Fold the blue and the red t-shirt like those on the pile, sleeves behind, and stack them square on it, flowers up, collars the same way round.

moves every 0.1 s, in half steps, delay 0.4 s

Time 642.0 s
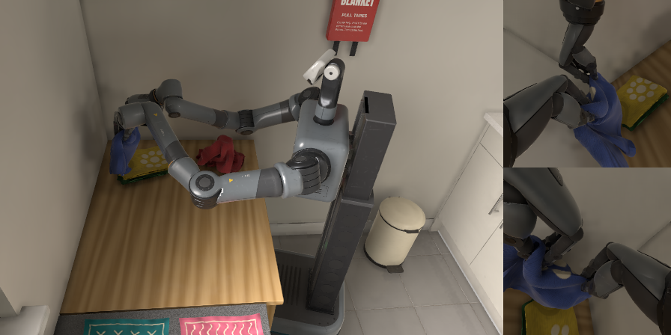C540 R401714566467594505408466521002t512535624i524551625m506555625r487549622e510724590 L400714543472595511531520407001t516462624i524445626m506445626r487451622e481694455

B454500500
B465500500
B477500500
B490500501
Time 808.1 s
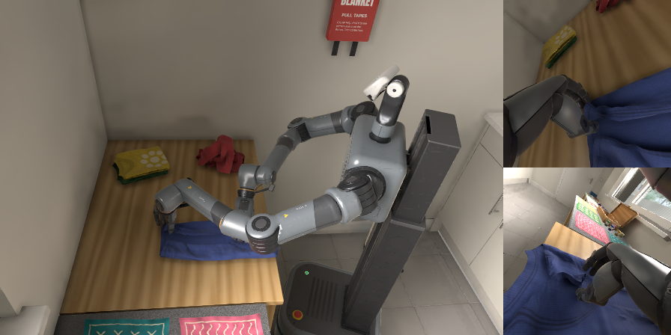C540 R512776484502598482480483403038t517520623i526574624m506574624r485574621e566729590 L441776491502599483540484410038t517480624i526426624m506426625r485426621e521709430

R504502456 L505500463
R505502458 L505500463e509488476
R506500460 L504500465
R505498463 L506498469
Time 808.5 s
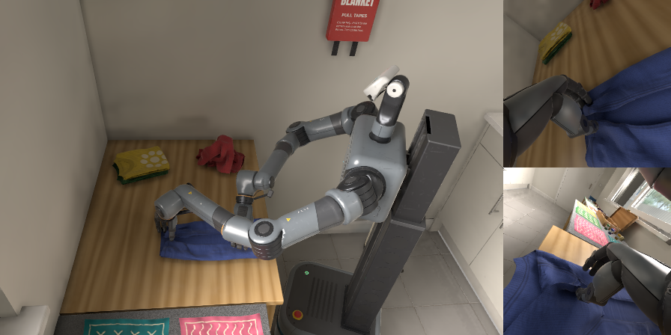C540 R512777476503598479482480404038t517520623i526574624m506574624r485574621e564731584 L443777483502598481538482409038t517480624i526426624m506426625r485426621e523708425

R501494473504504500500 L507494473503498501500
R499488483509508500500 L506488475505494502500
R500476487509508500500 L506478480507492501500
R500466491509508500500 L508468483509492500500
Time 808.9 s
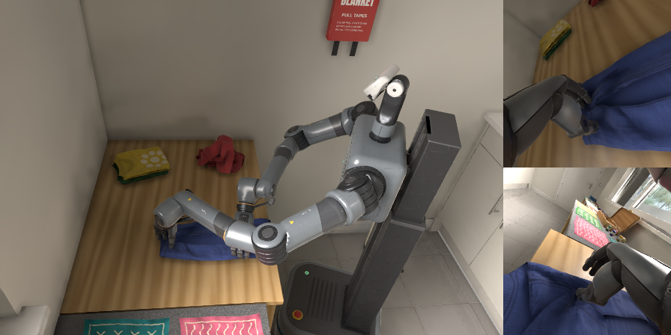C540 R513778467503598479482480404038t517520623i526574624m506574624r485574621e562731577 L444777476502598481538482409038t517480624i526426624m506426625r485426621e525706420

R499462494509508500500 L507462486510494502500
R499462494509506500500 L508464490507494501500
R500468496506506499500 L506470493504496500500
R499478498504504500500 L503480497503498501500
